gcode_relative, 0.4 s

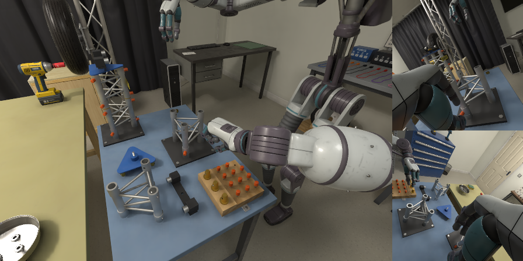R 562 -381 1136, 0 0 -100, 71 71 0, 44, tips 21 26 153, 34 90 154, 9 90 154. L 565 93 862, 5 -46 -89, -40 81 -44, 12, tips 21 -35 153, 23 -81 155, 9 -55 93. Base. Camera 797 528 1283, -29 -75 -60, -93 36 -1

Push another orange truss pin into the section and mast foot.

T1 G91 G1 X0.0 Y0.0 Z0.0 A0.0 B0.0 C0.0 S44.7
T2 G91 G1 X-19.9 Y7.8 Z8.7 A2.8 B-12.4 C-11.5 S11.8
